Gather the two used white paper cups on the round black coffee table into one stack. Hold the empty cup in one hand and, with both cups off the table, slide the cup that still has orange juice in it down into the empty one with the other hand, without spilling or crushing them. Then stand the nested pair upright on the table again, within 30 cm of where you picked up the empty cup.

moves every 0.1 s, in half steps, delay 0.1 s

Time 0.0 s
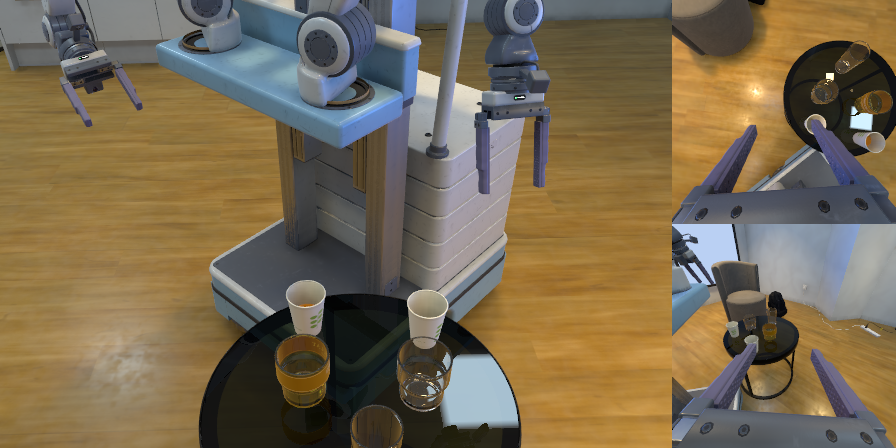C537 R401622496553533422416506446080e381529550 L565631445505593463403496476080e523513489

hold
R504506494503498501500 L500502496501504502500
R507518486507494501500 L502508488499512503500
R515532472512490504500 L503516480499522507500
R520546464517486506500 L504524473499532509500
R527556455521482509500 L504530468498540512500
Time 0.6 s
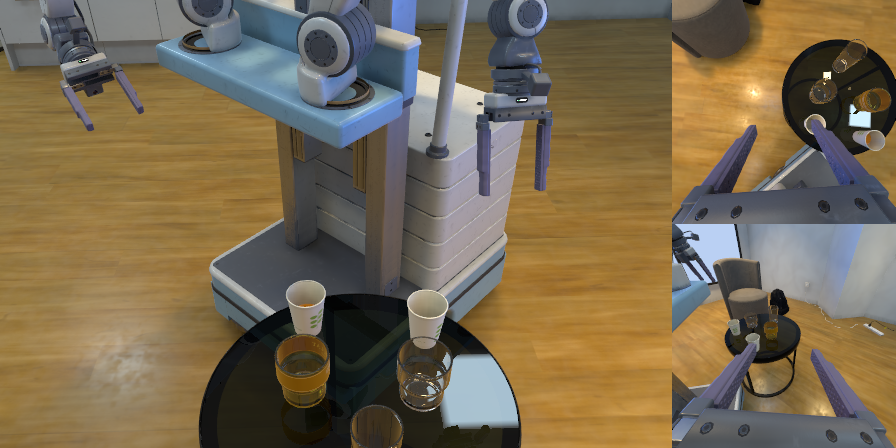C537 R402625495554536424417507444080e381530548 L566632443502593463402495481080e525514488

R533562448522480511500 L503536464496546512500
R539568441524480512500 L500538463494548513500
R545572436525480514500 L499542466493550514500
R549572435524480516500 L498542468491550515500
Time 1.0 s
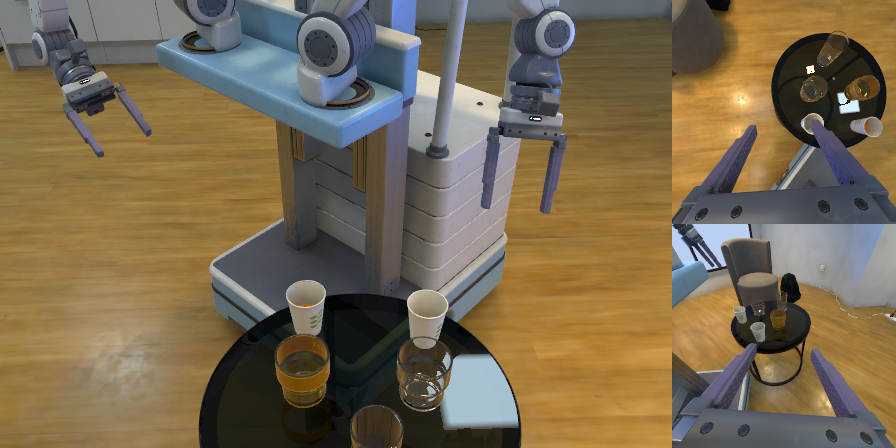C537 R407634487560547435423510437080e383533537 L566637438488592463401488504080e535519483

R553572433524480516500 L497544471491550515500
R558568436522480517500 L495546476489548515500
R563566436520482518500 L494548479489548515500
R568562438518484519500 L491548482487548516500
